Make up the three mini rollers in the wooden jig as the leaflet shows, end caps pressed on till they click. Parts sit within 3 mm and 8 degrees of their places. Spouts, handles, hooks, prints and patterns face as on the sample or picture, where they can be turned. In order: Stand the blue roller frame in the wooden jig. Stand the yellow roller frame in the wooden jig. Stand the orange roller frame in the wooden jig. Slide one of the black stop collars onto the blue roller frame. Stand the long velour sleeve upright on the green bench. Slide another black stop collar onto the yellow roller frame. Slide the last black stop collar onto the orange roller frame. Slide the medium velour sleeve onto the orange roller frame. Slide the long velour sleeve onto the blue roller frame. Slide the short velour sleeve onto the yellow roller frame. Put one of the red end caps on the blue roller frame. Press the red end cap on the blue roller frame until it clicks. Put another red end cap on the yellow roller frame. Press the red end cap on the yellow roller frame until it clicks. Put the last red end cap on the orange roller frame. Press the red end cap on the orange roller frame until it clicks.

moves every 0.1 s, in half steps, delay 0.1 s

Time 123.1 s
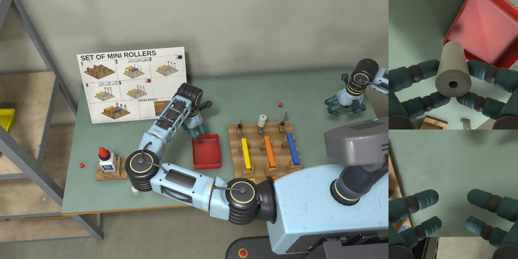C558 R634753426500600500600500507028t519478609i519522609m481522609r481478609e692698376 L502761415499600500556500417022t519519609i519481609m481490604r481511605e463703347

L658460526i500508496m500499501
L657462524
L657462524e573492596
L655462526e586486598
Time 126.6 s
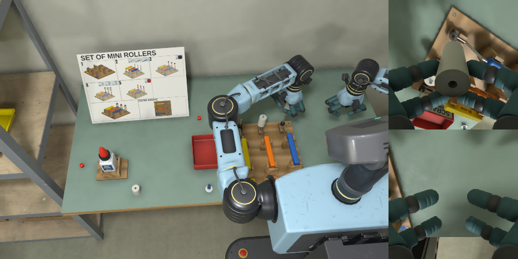C558 R634753426500600500600500507028t519478609i519522609m481522609r481478609e692697376 L582755430500600500555500417022t519519609i519480609m481488605r481512606e518701387

L497578498
L497586498
L498578499
L499562497e507522500
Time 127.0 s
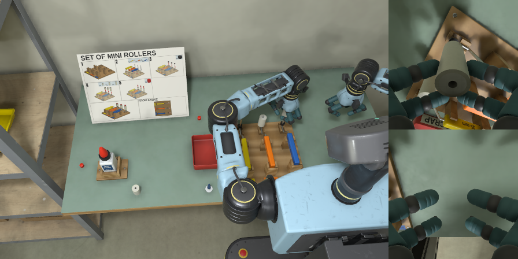C558 R634753426500600500600500506028t519478609i519522609m481522609r481478609e692697376 L582766430500600499556500417022t519519609i519480609m481488605r481512606e518708387

L498538496502500501500e504510501
hold
hold
hold
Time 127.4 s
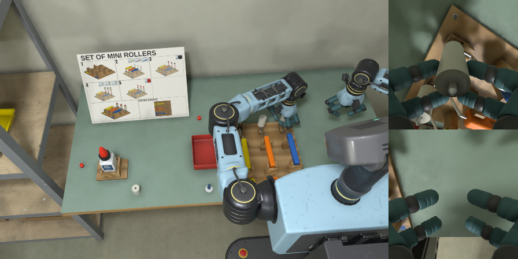C558 R634753426500600500600500506028t519478609i519522609m481522609r481478609e692698376 L582771430499600500556500417022t519519609i519480609m481488605r481512606e519709387

hold
Lt500498499i500505498
L498498499t500500501i500501500
Lt500502500i500498500m500498500r500502500
Lt500504500i500496500m500495500r500505500
Lt500508502i500492502m500488503r500512503
Lt500508503i500492503m500488505r500512505
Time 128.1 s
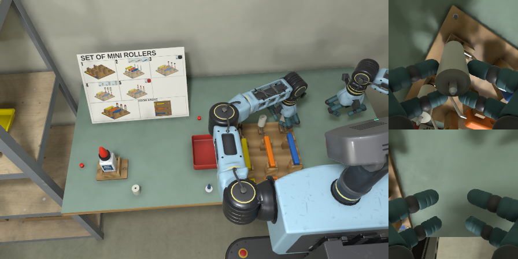C558 R634753426500600500600500506028t519478609i519522609m481522609r481478609e692698376 L582771430499600500556500417034t519525610i519475610m481482607r481519607e519709387

Lt500504502i500496502m500490505
Li500499500r500506503
Lm500497502
hold
L498486496
